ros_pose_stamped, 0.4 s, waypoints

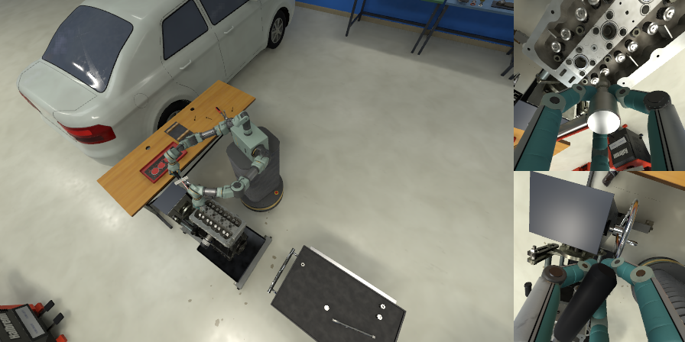R 658 -218 1012, 25 -3 -97, -97 -4 -25, 5, tips 0 -10 146, 9 5 147, -9 5 147. L 641 192 1034, 17 5 -98, -4 100 4, 15, tips 0 21 146, 12 -5 145, -12 -6 145. Base. Camera 559 959 2515, -25 -43 -87, -78 62 -9
right_pose: {position: {x: 0.6585, y: -0.2178, z: 1.0117}, orientation: {x: -0.713, y: 0.689, z: -0.103, w: 0.079}}
right_gripper: {position: 0.0047}
right_thumb: {thumb_x: 0.0000, thumb_y: -0.0103, thumb_z: 0.1464}
right_index: {index_x: 0.0090, index_y: 0.0053, index_z: 0.1468}
right_middle: {middle_x: -0.0090, middle_y: 0.0050, middle_z: 0.1466}
left_pose: {position: {x: 0.6412, y: 0.1915, z: 1.0341}, orientation: {x: -0.018, y: 0.996, z: 0.023, w: 0.087}}
left_gripper: {position: 0.0152}
left_thumb: {thumb_x: 0.0000, thumb_y: 0.0209, thumb_z: 0.1456}
left_index: {index_x: 0.0120, index_y: -0.0045, index_z: 0.1454}
left_middle: {middle_x: -0.0119, middle_y: -0.0056, middle_z: 0.1449}
base: {forward: 0.0000, left: 0.0000, turn_left: 0.000}

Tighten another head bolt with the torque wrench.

right_pose: {position: {x: 0.6571, y: -0.2166, z: 1.0145}, orientation: {x: -0.709, y: 0.693, z: -0.102, w: 0.079}}
right_gripper: {position: 0.0013}
right_thumb: {thumb_x: -0.0010, thumb_y: -0.0072, thumb_z: 0.1453}
right_index: {index_x: 0.0090, index_y: 0.0053, index_z: 0.1462}
right_middle: {middle_x: -0.0085, middle_y: 0.0004, middle_z: 0.1453}
left_pose: {position: {x: 0.6399, y: 0.1919, z: 1.0359}, orientation: {x: -0.017, y: 0.996, z: 0.023, w: 0.087}}
left_gripper: {position: 0.0252}
left_thumb: {thumb_x: 0.0010, thumb_y: -0.0143, thumb_z: 0.1225}
left_index: {index_x: -0.0190, index_y: 0.0195, index_z: 0.1144}
left_middle: {middle_x: 0.0134, middle_y: 0.0161, middle_z: 0.1219}
base: {forward: -0.0032, left: 0.0087, turn_left: 0.000}
